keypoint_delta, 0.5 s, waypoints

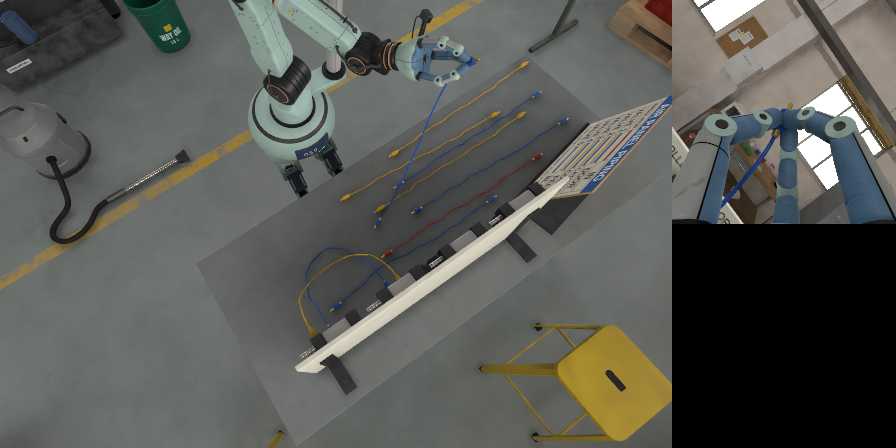R 208 650 602, 81 -35 -48, -59 -48 -65, 5, tips 0 -10 145, 6 3 143, -9 11 146. Base. Camera 2083, -8 93 36, 100 8 0

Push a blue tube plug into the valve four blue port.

R380404443456490441454495456t500507497i499499499m507492496 B500500500
